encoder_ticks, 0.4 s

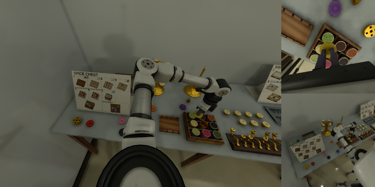R joints -3 99 103 101 83 76 46, 593 -368 133, 1 1 -100, 61 -79 0, 14. Torso joints 687. Base. Head 0 48. Camera 249 0 697, 67 0 -74, 0 -100 0
2018,3179,3215,3199,2996,2918,2570,14,687,0,0,2048,2048,2595

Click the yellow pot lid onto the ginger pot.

1993,3186,3217,3287,3006,2905,2509,0,687,0,0,2048,2049,2596
